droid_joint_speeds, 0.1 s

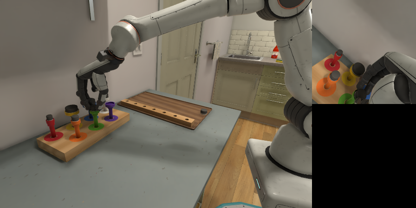R joints -7 24 86 -25 38 13, 780 77 984, 4 0 -100, 99 -11 4, 18, tips 21 48 176, 34 86 178, 8 86 177, -14 61 79, -31 59 72. Torso joints 441. Base. Camera 405 593 1248, 24 -89 -39, -96 -27 3

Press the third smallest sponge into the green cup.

[0.00, 0.01, 0.03, 0.00, -0.05, 0.03, 0.97, -0.010, -0.150, 0.050, 0.010, 0.070, 0.020, 0.000, 0.070, 0.030, 0.000, 0.000, 0.000, 0.000, 0.000, 0.000, 0.000, 0.000, 0.000, 0.00]
